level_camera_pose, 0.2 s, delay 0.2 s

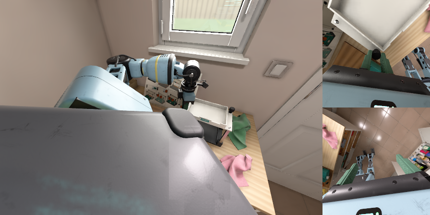R 347 126 -274, 0 100 1, 31 1 -95, 110. L 125 391 431, 0 100 0, 0 0 -100, 24. Base. Head 72 42. Camera 584, 0 67 75, 100 0 0
R587532182500600501531501405110 L531598358500600500500500400024 B500500500 E500500

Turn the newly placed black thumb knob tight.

L531598358500600500500500400039
